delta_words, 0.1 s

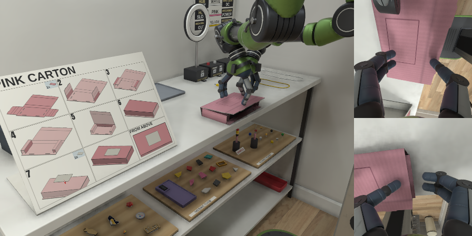R 292 390 1139, 0 100 0, 69 0 72, 39, tips 0 -31 129, 12 25 131, -12 24 130. L 211 360 1010, -8 99 7, 71 10 -69, 71, tips 0 45 146, 12 -43 147, -12 -44 147. Base. Camera 429, 0 40 92, 100 0 0

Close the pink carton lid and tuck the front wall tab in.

R down 1 tipaway 0 open 1t500499500i500500500m500500500 L right 0 tipaway 0 open 1t500501500i500500500m500500500 B500500500
